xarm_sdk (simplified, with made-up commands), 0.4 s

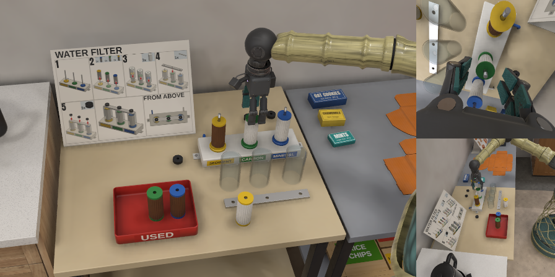R 716 -538 167, 0 0 -100, 75 -66 0, 66. Camera 135 426 1132, 44 -57 -70, -78 -63 2
arm.set_servo_cartesian([715.5, -538.3, 167.4, -180.0, 0.0, 48.5])
arm.set_gripper_position(503)

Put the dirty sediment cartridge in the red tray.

arm.set_servo_cartesian([742.3, -507.8, 227.7, -179.8, 0.2, 48.6])
